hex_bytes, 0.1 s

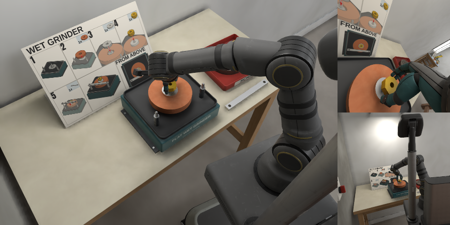R 16 728 634, 0 100 -1, 37 1 93, 51, tips 13 7 104, 20 71 106, 6 71 106. Base. Camera 881, 1 81 58, 100 -2 0

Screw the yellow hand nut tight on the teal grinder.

7F97FF7FB8007FF56260B800800800800800800800800800800800800
